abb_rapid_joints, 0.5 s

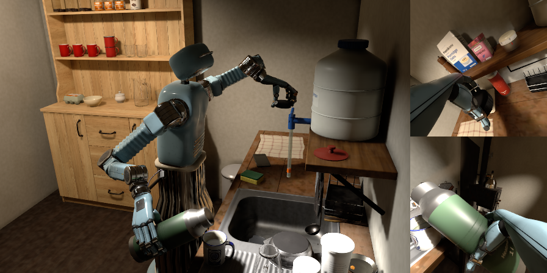R joints -44 19 56 128 42 -56 56, 172 -589 79, 46 20 -86, 28 -96 -7, 90, tips 15 35 129, 24 142 128, 7 142 128, -11 142 123, -27 149 106. L joints 101 67 -58 131 73 -115 105, 465 156 355, 0 0 -100, -88 -47 0, 73, tips 16 -45 129, 25 -134 128, 7 -135 128, -11 -129 122, -28 -131 106. Torso joints 387. Camera 616 -1446 795, -30 89 -35, 95 30 -3
T_ROB_R: MoveAbsJ [-44.4,19.5,56.1,128.5,42.0,-55.9,55.6], vmax, fine, tool0;
T_ROB_R: g_MoveTo 90.2;
T_ROB_R: Set_thumb [15.1,34.9,129.0];
T_ROB_R: Set_index [24.5,141.6,128.0];
T_ROB_R: Set_middle [6.6,141.7,128.1];
T_ROB_R: Set_ring [-11.1,142.3,122.9];
T_ROB_R: Set_little [-27.2,149.3,106.4];
T_ROB_L: MoveAbsJ [101.3,67.0,-57.9,131.1,72.8,-115.4,104.7], vmax, fine, tool0;
T_ROB_L: g_MoveTo 72.7;
T_ROB_L: Set_thumb [16.4,-45.0,128.6];
T_ROB_L: Set_index [25.2,-133.8,128.2];
T_ROB_L: Set_middle [6.6,-134.6,127.5];
T_ROB_L: Set_ring [-11.2,-128.9,122.2];
T_ROB_L: Set_little [-27.6,-131.4,106.5];
Set_torso [387.4];

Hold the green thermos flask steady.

T_ROB_R: MoveAbsJ [-44.3,17.3,55.9,126.9,45.3,-50.9,53.6], vmax, fine, tool0;
T_ROB_R: g_MoveTo 74.9;
T_ROB_R: Set_thumb [15.5,48.5,130.1];
T_ROB_R: Set_index [24.3,127.4,129.1];
T_ROB_R: Set_middle [6.5,134.2,128.3];
T_ROB_R: Set_ring [-11.3,138.1,122.9];
T_ROB_R: Set_little [-27.3,149.1,106.6];
T_ROB_L: MoveAbsJ [101.2,67.1,-57.9,131.3,72.8,-115.3,104.7], vmax, fine, tool0;
T_ROB_L: g_MoveTo 57.2;
T_ROB_L: Set_thumb [17.2,-56.1,128.9];
T_ROB_L: Set_index [24.0,-120.1,128.9];
T_ROB_L: Set_middle [6.2,-126.4,127.2];
T_ROB_L: Set_ring [-11.2,-128.6,122.2];
T_ROB_L: Set_little [-27.6,-131.3,106.5];
